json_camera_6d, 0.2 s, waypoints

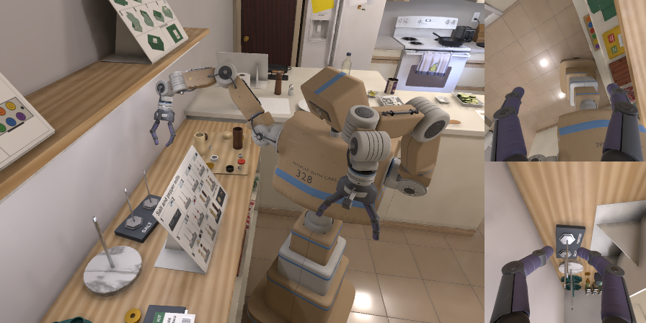R -356 -84 1301, -12 97 20, 95 17 -24, 36, tips 0 -27 146, 0 26 146. L 274 161 765, 0 83 56, -84 -31 45, 126, tips 0 75 146, 0 -74 147. Base. Camera 902, 1 -83 -56
{"right": {"position": [-0.356, -0.084, 1.301], "rotation": [0.270, -0.158, 0.950, 0.955, 0.171, -0.243], "gripper": 0.036, "thumb": [0.000, -0.027, 0.146], "index": [0.000, 0.026, 0.146]}, "left": {"position": [0.274, 0.161, 0.765], "rotation": [-0.548, 0.468, -0.693, -0.836, -0.311, 0.452], "gripper": 0.126, "thumb": [0.000, 0.075, 0.146], "index": [0.000, -0.074, 0.147]}, "base": [0.000, 0.000, 0.000]}

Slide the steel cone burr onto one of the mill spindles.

{"right": {"position": [-0.338, -0.116, 1.348], "rotation": [0.341, -0.156, 0.927, 0.928, 0.212, -0.305], "gripper": 0.037, "thumb": [0.000, -0.028, 0.146], "index": [0.000, 0.026, 0.146]}, "left": {"position": [0.274, 0.161, 0.765], "rotation": [-0.549, 0.467, -0.694, -0.836, -0.310, 0.452], "gripper": 0.126, "thumb": [0.000, 0.075, 0.146], "index": [0.000, -0.074, 0.147]}, "base": [0.000, 0.000, 0.000]}
